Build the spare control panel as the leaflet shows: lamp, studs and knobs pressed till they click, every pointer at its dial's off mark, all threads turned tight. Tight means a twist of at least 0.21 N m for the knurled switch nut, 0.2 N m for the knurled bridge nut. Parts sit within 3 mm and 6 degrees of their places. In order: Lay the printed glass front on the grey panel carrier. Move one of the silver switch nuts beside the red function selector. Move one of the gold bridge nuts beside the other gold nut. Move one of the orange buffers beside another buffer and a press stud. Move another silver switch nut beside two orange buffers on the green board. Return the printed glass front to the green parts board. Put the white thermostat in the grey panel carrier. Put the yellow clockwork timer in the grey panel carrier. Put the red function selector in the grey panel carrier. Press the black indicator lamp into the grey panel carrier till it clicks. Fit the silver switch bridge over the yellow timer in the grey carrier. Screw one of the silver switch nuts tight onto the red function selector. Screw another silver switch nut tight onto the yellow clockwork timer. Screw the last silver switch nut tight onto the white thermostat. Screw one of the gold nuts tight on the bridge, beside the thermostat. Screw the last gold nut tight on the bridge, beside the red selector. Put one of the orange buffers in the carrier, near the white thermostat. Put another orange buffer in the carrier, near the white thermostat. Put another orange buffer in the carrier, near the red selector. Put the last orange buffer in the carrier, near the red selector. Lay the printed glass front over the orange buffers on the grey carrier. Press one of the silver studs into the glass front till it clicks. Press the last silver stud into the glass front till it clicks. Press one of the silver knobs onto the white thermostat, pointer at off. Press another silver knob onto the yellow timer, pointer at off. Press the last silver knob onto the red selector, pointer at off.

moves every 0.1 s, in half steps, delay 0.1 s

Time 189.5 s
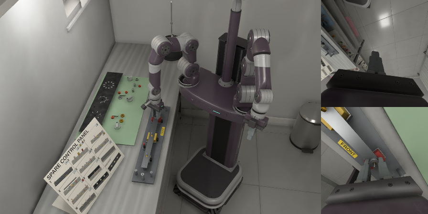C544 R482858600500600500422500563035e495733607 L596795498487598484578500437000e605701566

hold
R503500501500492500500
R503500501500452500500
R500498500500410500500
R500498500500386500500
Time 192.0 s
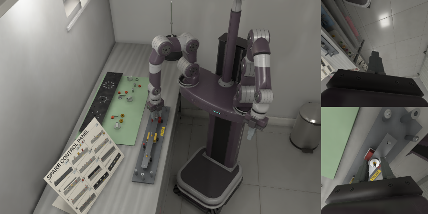C544 R482858600500600500571500570026e495733607 L596795499487598484578500437000e605701566

R500500500500474500500
hold
hold
R500500500500500500494
hold
hold
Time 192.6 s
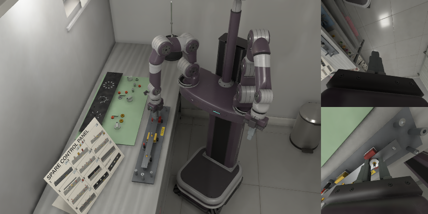C544 R482858600500600500562500578025e495733607 L596795498487598484578500437000e605702567

R498500501500544500500
R498500501500588500500
R498500501500608500500
R498500501500608500500
R498500501500610500500e487496494
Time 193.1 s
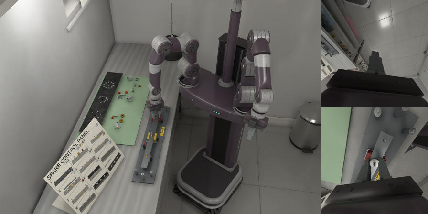C544 R482858600500600500598500521025e495733607 L597795498487598484578500437000e605702567

R498500501500610500500
R500500500500608500500
R500500500500608500500
R500500500500608500500
R500500500500608500500
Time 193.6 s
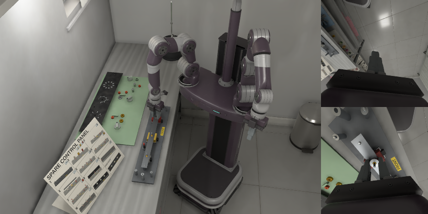C544 R482858600500600499571500430025e491732605 L596795499487598484578500437000e605701566

R500500500502608499500
R500500500502608499500
R500500500500608500500
R500500500500608500500
R499500498500608500500
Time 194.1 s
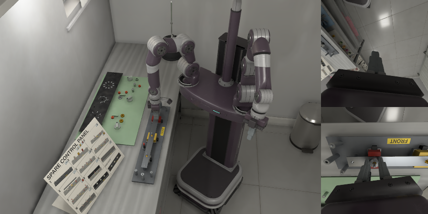C544 R482858600500600500481500402025e489732604 L596795499487598484578500437000e605701566

R499500498500604500500
R500498500500470500500
hold
hold
hold
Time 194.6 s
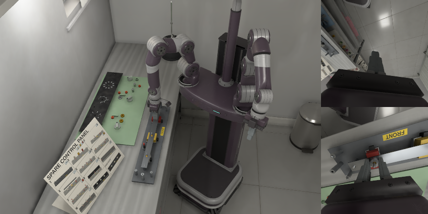C544 R482859600500600500475500403025e489732604 L596795498487598484578500437000e605701566

hold
R500500500500500500512
hold
hold
hold
R500488500
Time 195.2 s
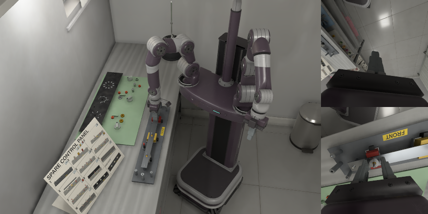C544 R482859600500600501475501403037e489732604 L596795498487598484578500437000e605701566

R500466500498500501500
R491452510498492501505
R467460532498474501500
R445476553500458500500
R431494565500448500500
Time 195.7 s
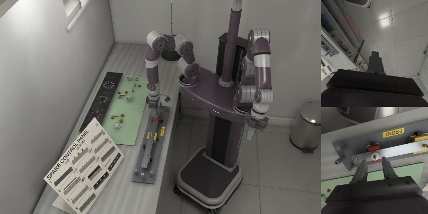C544 R477850604499600499487499401042e485724610 L597795498486598484578500437000e605701566

R428506569502444499500
R422512575502438499500
R415514584503432501500
R409514593501426502500
R404512595501424502500
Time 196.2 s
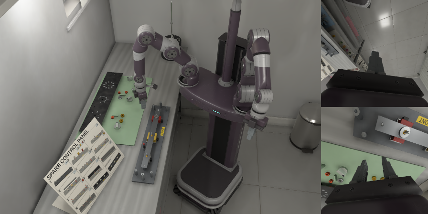C544 R456852623501600499541499409042e472728627 L596795498486598484578500437000e605701566

R402510596501424504500
R401510594501424504500
R403510593503424501500
R402510591503426501500
R417514579501436504500
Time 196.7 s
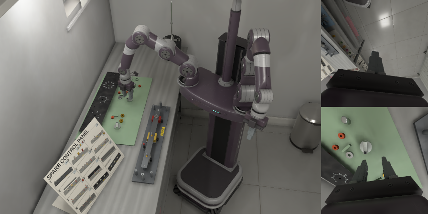C544 R430855647501600499589498455042e465740641 L596795499486598484578500437000e605701566

R438518560501452504500
R464514535501472504500
R486506514503488501500
R499500503
hold
